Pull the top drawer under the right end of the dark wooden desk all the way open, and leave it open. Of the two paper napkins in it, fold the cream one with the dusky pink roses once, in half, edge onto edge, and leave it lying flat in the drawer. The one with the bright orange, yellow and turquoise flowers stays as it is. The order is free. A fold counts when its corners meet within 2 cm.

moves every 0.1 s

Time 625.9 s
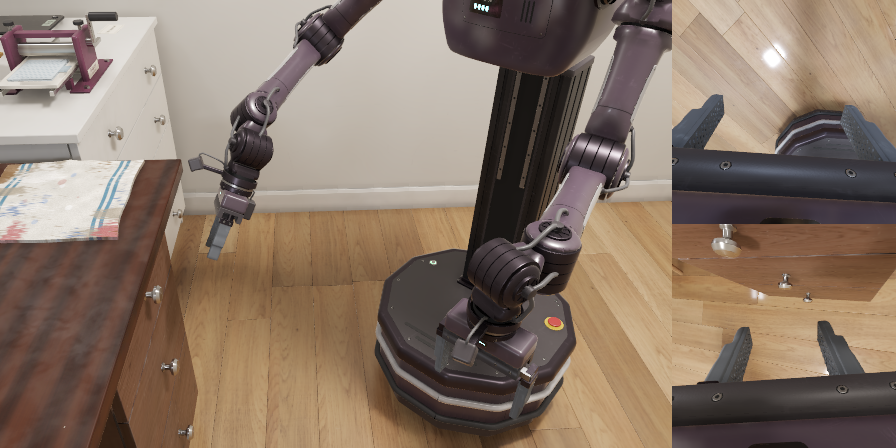C535 R439672471460583460477533592061e492600573 L553665384500600500425500566110e606613456

R475494466489513506500e501507472 L516499468
R475494467488513506500e503507470 L513499471
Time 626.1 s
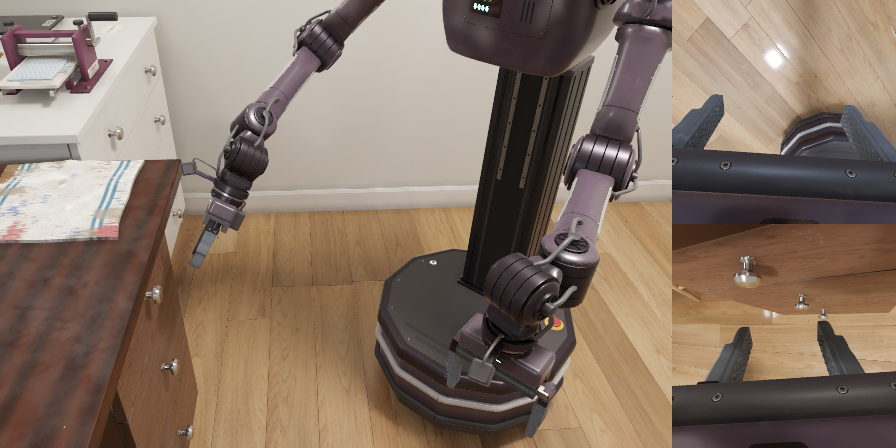C535 R433672463453578458485540590061e492601567 L556665376500600500425500566110e606611451

R477495470489513506500e504506468 L512499475
R482496476492510505500 L510499481
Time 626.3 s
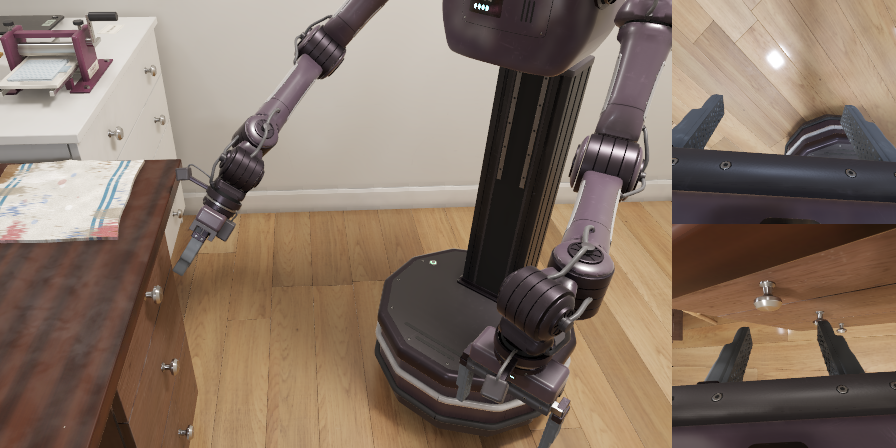C535 R428671457446572457492546588061e493602561 L558665371500600500425500566110e606608447

R488496484494507503500 L507499487
R494497492 L504499494
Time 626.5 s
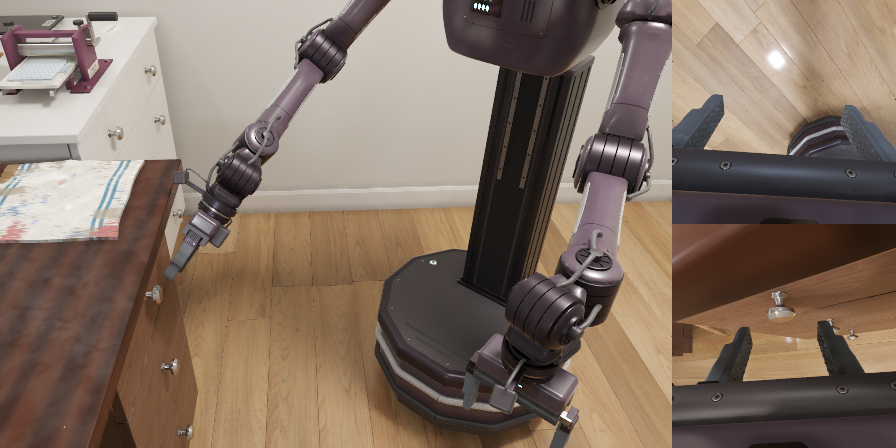C535 R426670454443570457495549587061e493603556 L559665369500600500425500566110e606607445

R499498498499501501500
hold
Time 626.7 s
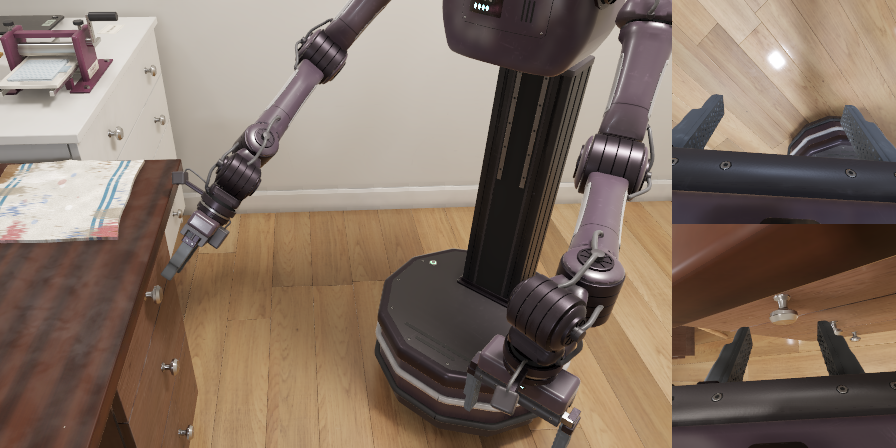C535 R425670453442569457495549587061e493603555 L559665369500600500425500566110e606607444

L500499501
hold
hold
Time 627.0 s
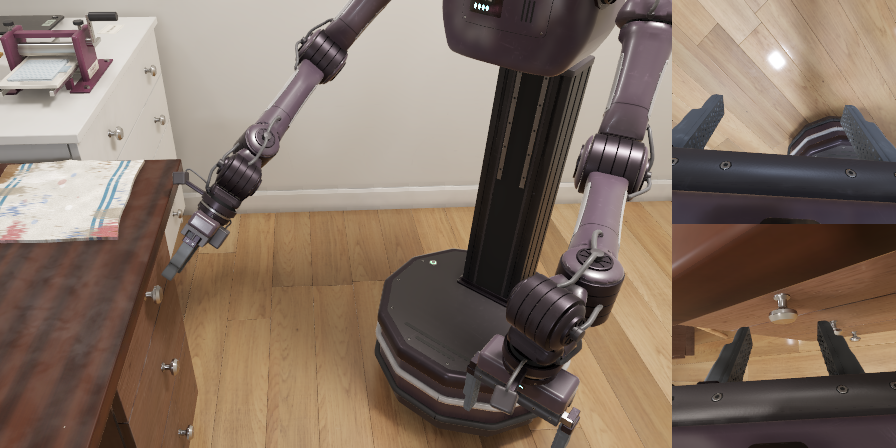C535 R426670453442569457495549587061e494603556 L559665369500600500425500566110e606607444

hold
R501499501
L501499501
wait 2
R497505497
